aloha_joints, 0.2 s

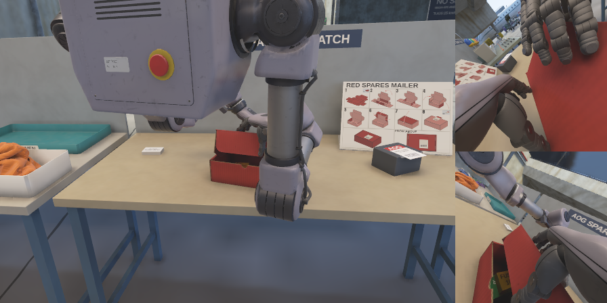R joints -1 -2 105 -126 70 117, 439 -10 151, 24 40 -89, 45 76 46, 96, tips 16 -10 123, 26 108 123, 5 106 125, -16 107 121, -40 102 103. L joints 37 -5 55 -147 87 97, 571 22 94, 0 -1 -100, -8 100 -1, 96, tips 15 8 123, 26 -107 124, 5 -104 126, -16 -104 122, -39 -100 104. Torso joints 505. Base. Camera -523 -352 520, 85 38 -37, 39 -92 -4
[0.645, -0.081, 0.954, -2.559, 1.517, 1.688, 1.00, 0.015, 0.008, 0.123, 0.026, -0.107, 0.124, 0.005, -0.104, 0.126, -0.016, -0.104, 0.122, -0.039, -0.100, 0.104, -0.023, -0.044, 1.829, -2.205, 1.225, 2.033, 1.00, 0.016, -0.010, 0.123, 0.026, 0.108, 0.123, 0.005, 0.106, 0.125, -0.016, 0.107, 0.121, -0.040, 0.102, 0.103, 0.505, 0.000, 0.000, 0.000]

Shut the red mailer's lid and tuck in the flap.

[0.634, -0.078, 0.956, -2.549, 1.511, 1.685, 0.99, 0.017, 0.005, 0.124, 0.026, -0.110, 0.122, 0.005, -0.103, 0.125, -0.016, -0.104, 0.122, -0.039, -0.100, 0.104, -0.033, -0.046, 1.815, -2.212, 1.225, 2.010, 0.91, 0.014, -0.008, 0.123, 0.025, 0.102, 0.125, 0.005, 0.106, 0.126, -0.016, 0.106, 0.122, -0.039, 0.101, 0.104, 0.504, 0.000, 0.000, 0.000]
